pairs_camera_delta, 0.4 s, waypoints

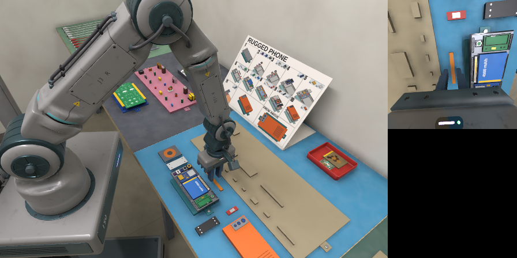R 68 153 857, 0 74 68, -85 36 -40, 20. Base. Camera 1523, 0 -74 -68

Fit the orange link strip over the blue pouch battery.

position x=-1 y=+9 z=+7 rotation rx=+0.0 ry=+0.0 rz=-0.1 grip=-4 | base forward=+0 left=+0 turn_left=+0.0
